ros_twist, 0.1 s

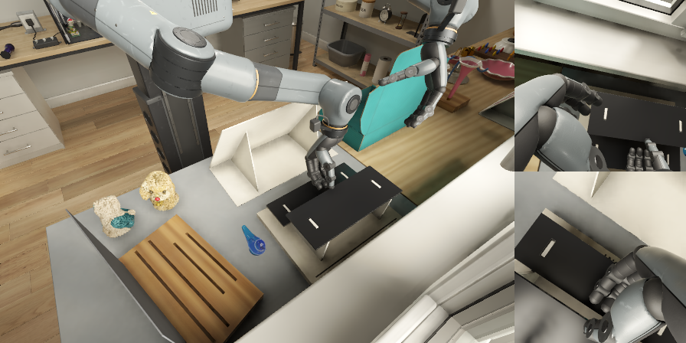R 531 100 125, 66 -23 -72, -73 5 -68, 18, tips 17 30 124, 25 64 125, 6 64 125, -14 64 121. L 572 260 323, -34 -70 -63, -77 -17 61, 96, tips 17 13 122, 29 -106 123, 6 -107 125, -18 -107 121. Base. Camera 755 -336 665, -51 45 -73, 66 75 0

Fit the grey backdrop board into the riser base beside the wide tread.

right_twist: {linear: {x: -0.013, y: -0.013, z: 0.013}, angular: {x: 0.12, y: -0.07, z: -0.37}}
right_gripper: {position: 0.018}
right_thumb: {thumb_x: 0.000, thumb_y: 0.000, thumb_z: 0.000}
right_index: {index_x: 0.000, index_y: 0.000, index_z: 0.000}
right_middle: {middle_x: 0.000, middle_y: 0.000, middle_z: 0.000}
right_ring: {ring_x: 0.000, ring_y: 0.000, ring_z: 0.000}
left_twist: {linear: {x: 0.000, y: 0.000, z: 0.000}, angular: {x: 0.00, y: 0.00, z: 0.00}}
left_gripper: {position: 0.096}
left_thumb: {thumb_x: 0.000, thumb_y: 0.000, thumb_z: 0.000}
left_index: {index_x: 0.000, index_y: 0.000, index_z: 0.000}
left_middle: {middle_x: 0.000, middle_y: 0.000, middle_z: 0.000}
left_ring: {ring_x: 0.000, ring_y: 0.000, ring_z: 0.000}
cmd_vel: {linear: {x: 0.000, y: 0.000}, angular: {z: 0.00}}
